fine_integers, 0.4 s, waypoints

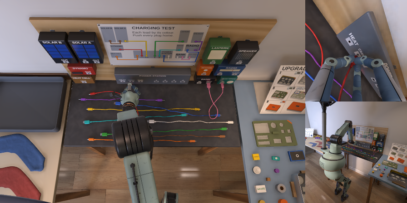R 631 188 854, 88 11 -46, 33 -84 44, 2, tips 0 -12 145, 3 2 141, -8 9 145. Base. Camera 172 38 1877, 35 3 -94, 9 -100 1
63079,18808,85407,23973,7850,15081,228,0,-1237,14479,286,153,14115,-782,884,14474,0,0,0

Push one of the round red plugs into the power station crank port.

63645,18616,85003,23646,7681,15491,0,0,-125,13873,-483,-296,13592,495,-277,13496,0,1,0
